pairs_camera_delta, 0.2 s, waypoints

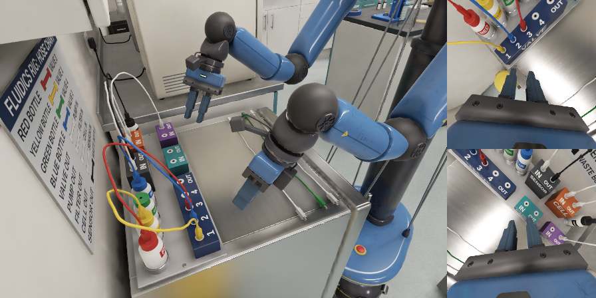R -78 -89 703, -31 90 30, -93 -36 10, 23. L 42 98 527, -42 72 55, 52 -31 80, 23. Base. Camera 517, -7 -79 -62

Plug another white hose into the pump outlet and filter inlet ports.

R: position x=+18 y=-14 z=+37 rotation rx=+8.6 ry=-3.6 rz=-2.9 | L: position x=+24 y=-5 z=+6 rotation rx=-5.8 ry=+7.1 rz=-1.9 | base forward=+0 left=+0 turn_left=+0.0
